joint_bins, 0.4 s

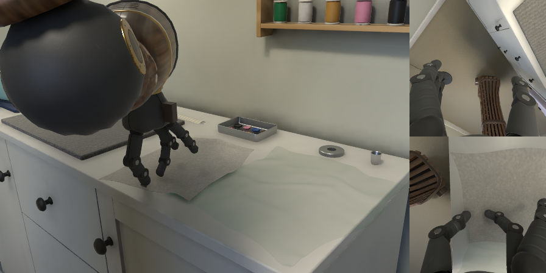R joints 0 17 93 17 -93 34, 444 -347 23, 0 0 -100, 84 -54 0, 25, tips 0 -22 145, 23 102 129, 0 20 147, -23 103 129. L joints 49 0 57 0 -106 90, 699 237 230, 0 0 -100, 0 -100 0, 126, tips 0 76 145, 23 -74 147, 0 -74 147, -23 -74 147. Torso joints 897. Camera -187 -430 314, 94 -2 -34, -3 -100 -4

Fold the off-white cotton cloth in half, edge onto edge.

128 128 127 128 129 128 52 128 128 128 128 128 128 128 128 128 128 128 128 128 128 128 128 128 128 255 128 128 128 128 128 128 128 128 128 128 128 128 128
